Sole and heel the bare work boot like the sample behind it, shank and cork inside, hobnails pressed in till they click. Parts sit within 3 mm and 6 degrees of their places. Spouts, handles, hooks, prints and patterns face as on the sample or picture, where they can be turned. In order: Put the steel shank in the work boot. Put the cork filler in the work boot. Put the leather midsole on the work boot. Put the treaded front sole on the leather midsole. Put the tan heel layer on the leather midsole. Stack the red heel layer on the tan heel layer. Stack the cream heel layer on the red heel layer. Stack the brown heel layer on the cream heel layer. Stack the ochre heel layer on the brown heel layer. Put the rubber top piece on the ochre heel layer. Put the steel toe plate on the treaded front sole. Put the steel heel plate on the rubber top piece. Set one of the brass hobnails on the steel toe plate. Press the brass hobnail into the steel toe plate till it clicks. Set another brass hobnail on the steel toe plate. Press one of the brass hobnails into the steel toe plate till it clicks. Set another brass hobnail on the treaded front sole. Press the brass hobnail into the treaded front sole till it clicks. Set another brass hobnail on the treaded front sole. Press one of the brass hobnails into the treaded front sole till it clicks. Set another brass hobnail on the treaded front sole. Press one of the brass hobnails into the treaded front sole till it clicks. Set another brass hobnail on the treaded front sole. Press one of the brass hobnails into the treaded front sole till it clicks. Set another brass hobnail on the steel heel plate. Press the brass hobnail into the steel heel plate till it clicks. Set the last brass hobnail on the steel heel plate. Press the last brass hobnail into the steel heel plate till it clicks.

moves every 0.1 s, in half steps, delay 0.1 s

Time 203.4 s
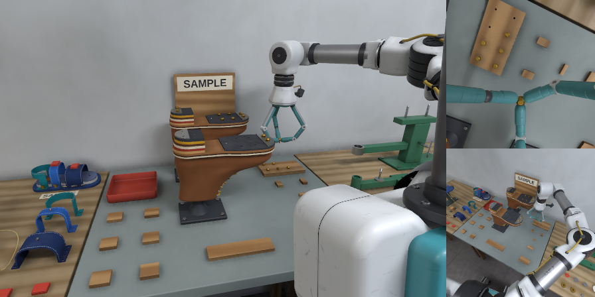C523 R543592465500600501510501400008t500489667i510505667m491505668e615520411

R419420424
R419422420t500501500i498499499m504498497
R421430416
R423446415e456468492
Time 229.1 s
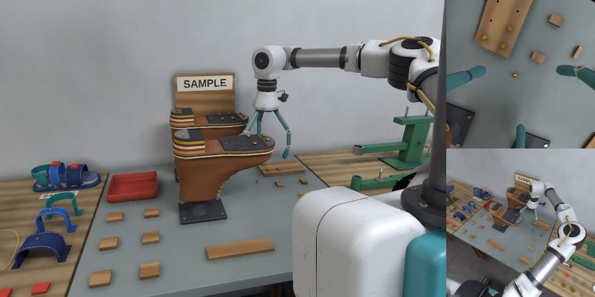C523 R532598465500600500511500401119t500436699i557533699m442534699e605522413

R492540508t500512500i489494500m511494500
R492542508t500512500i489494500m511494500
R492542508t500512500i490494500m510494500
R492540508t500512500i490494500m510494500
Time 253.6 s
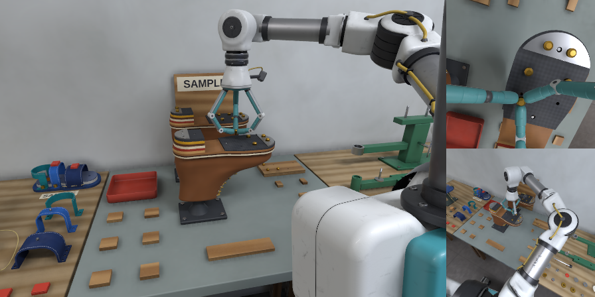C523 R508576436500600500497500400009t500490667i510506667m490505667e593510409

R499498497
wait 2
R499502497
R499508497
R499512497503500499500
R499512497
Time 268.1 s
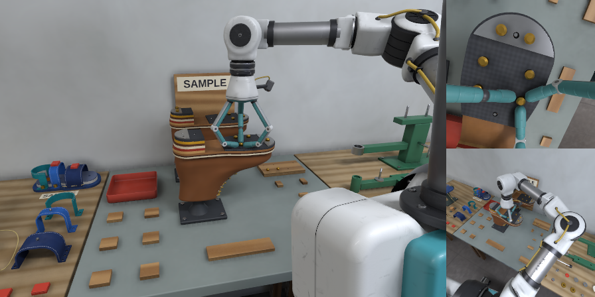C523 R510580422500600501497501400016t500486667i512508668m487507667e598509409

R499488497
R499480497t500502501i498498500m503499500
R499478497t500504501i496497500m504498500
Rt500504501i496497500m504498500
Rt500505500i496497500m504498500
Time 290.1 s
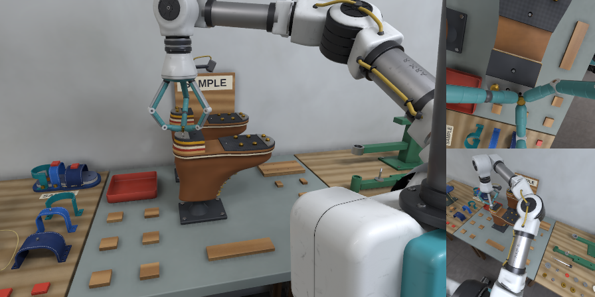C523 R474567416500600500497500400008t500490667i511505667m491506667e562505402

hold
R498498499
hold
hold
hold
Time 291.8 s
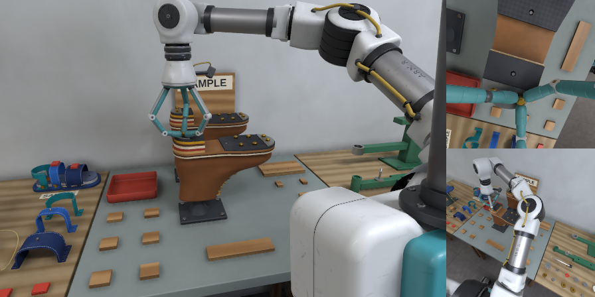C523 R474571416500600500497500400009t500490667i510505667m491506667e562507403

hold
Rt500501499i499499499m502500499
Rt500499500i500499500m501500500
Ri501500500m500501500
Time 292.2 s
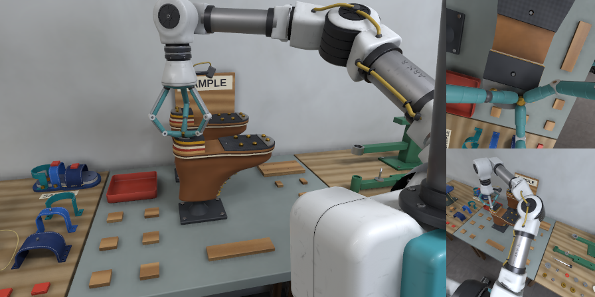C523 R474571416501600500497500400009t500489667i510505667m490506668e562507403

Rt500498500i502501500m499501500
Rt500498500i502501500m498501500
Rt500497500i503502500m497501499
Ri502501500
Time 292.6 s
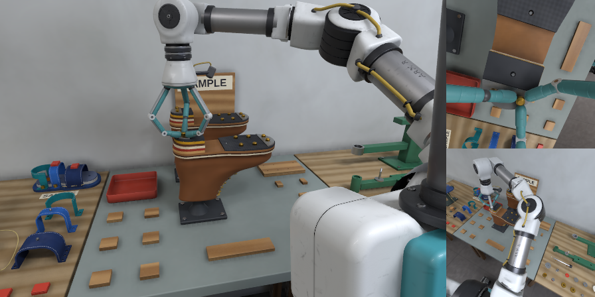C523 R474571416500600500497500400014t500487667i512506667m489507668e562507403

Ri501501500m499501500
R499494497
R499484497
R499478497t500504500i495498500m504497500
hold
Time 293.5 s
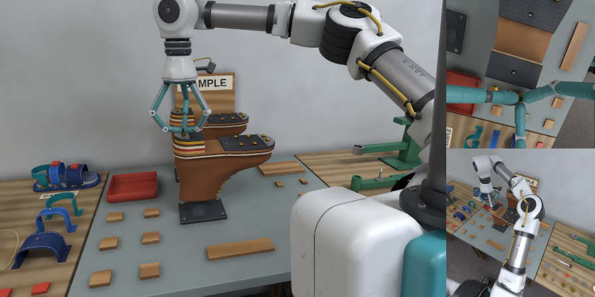C523 R474568416500600500497500400005t500491667i508505668m492504667e562506402

Rt500504500i496498500m504498500
Rt500501500i499500499m501500499
R499504497t500503498i496498497m504498497
R499516497
R499528497
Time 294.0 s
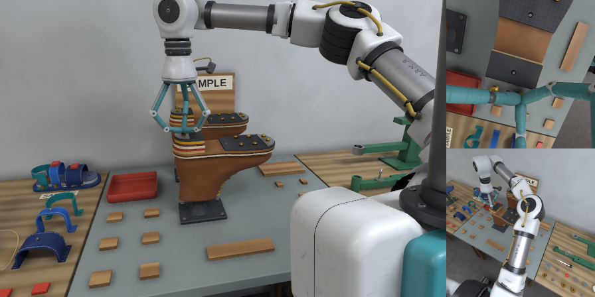C523 R474568416500600500497500400000t500494667i505503668m495503668e562506402

R499536497
R499540497t500504498i494497498m506497498
hold
Ri494498500
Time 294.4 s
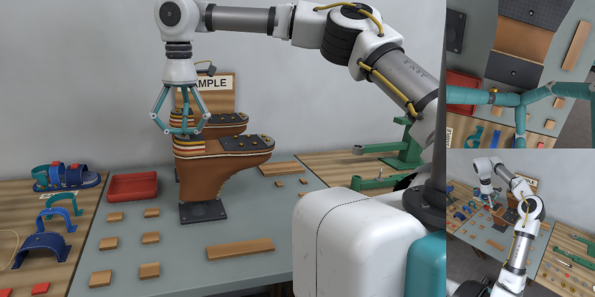C523 R474570416499600500497500400000t500494665i505502665m495503665e562507403

hold
hold
R499518497
R501498498m506497501
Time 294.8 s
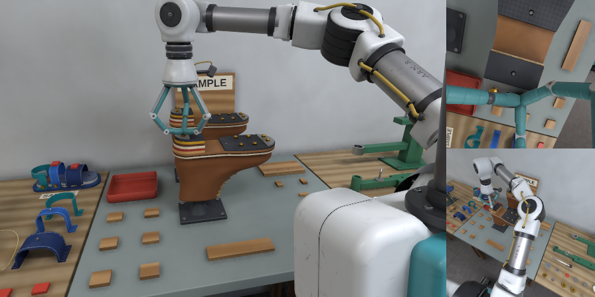C523 R474570416499600500497500400000t500494665i505502664m495503664e562507403

R506472496t500497502i500501502m500500502
R515442491t500485502i512508502m488507502
R530406485t500480501i520512501m481511501e524454480
R544384478t500482501i517510501m483510501
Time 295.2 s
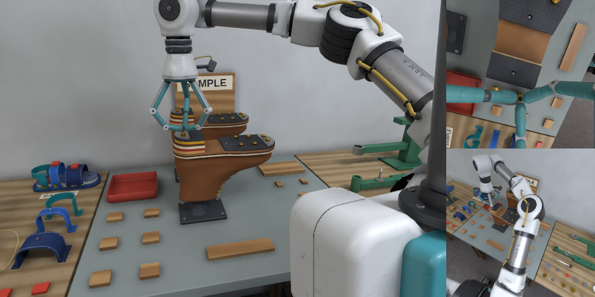C523 R475565416501600500497500400017t500483667i512507667m488507667e562506402

R550386476t500491500
R547400477i503502500m497502500
R536424483
R526444485
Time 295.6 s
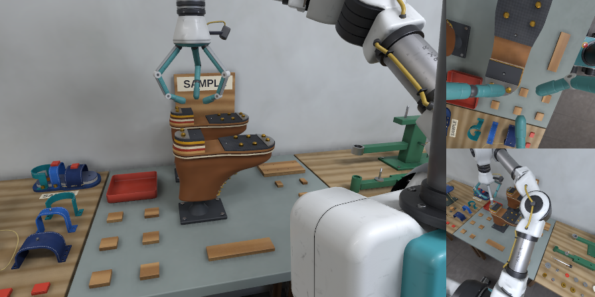C523 R484547413500600500497500400046t500470667i526515668m475515668e568497398

R513468490
hold
hold
R499498497
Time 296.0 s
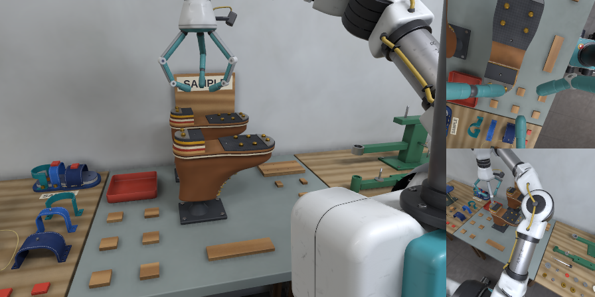C523 R486541412500600500497500400046t500470667i526515668m474515668e571494396

hold
hold
hold
hold
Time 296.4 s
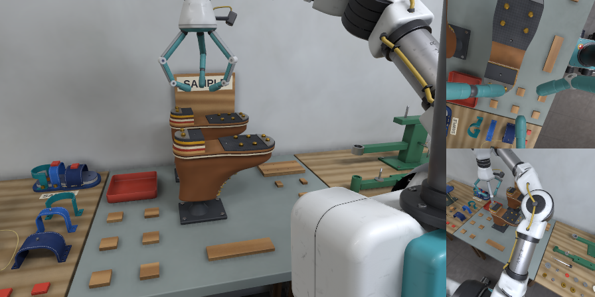C523 R486541412500600500497500400046t500470667i526515668m474515668e570494396

hold
hold
hold
hold
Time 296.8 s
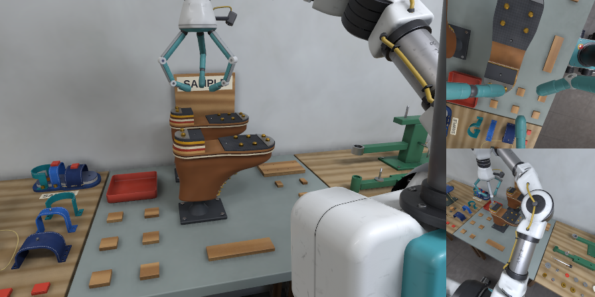C523 R486541412500600500497500400046t500470667i526515668m474515668e570494396

done
